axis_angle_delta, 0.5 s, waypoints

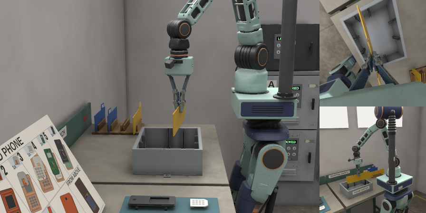R 320 234 200, 0 -1 -100, 99 -14 0, 2. Base. Camera 291 1715 514, 7 -98 -21, -100 -7 -1

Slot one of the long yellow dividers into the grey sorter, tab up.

position: -1.2 2.0 -1.7; rotation: 0.04 0.01 1.00 7.8; gripper: 0.0
base: 0.0 0.0 0.0
